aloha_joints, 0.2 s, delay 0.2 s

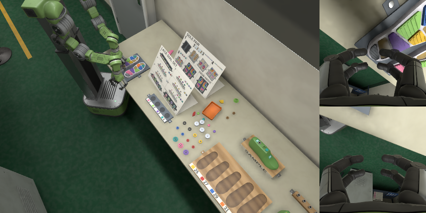R joints 17 -32 73 64 38 -134 53, 398 -349 67, -8 -18 -98, 92 -40 0, 36, tips 18 -26 131, 18 26 131, -18 26 130, -18 -26 131. L joints -48 -11 37 84 143 125 12, 336 -133 39, 2 -20 -98, 100 10 0, 23, tips 18 20 130, 18 -19 130, -18 -18 131, -18 18 131. Torso joints 779. Base. Camera 996 -1274 1593, -15 46 -88, 98 17 -8
[-0.843, -0.184, 0.645, 1.459, 2.492, 2.186, 0.203, 0.19, 0.018, 0.020, 0.130, 0.018, -0.019, 0.130, -0.018, -0.018, 0.131, -0.018, 0.018, 0.131, 0.304, -0.560, 1.278, 1.118, 0.666, -2.345, 0.919, 0.28, 0.018, -0.026, 0.131, 0.018, 0.026, 0.131, -0.018, 0.026, 0.130, -0.018, -0.026, 0.131, 0.779, 0.000, 0.000, 0.000]

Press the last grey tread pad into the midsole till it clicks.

[-0.864, -0.119, 0.622, 1.406, 2.501, 2.164, 0.234, 0.09, 0.018, 0.013, 0.130, 0.018, -0.014, 0.130, -0.018, -0.014, 0.131, -0.018, 0.014, 0.131, 0.304, -0.559, 1.277, 1.118, 0.666, -2.345, 0.919, 0.29, 0.018, -0.026, 0.131, 0.018, 0.026, 0.131, -0.018, 0.026, 0.130, -0.018, -0.026, 0.130, 0.779, 0.000, 0.000, 0.000]
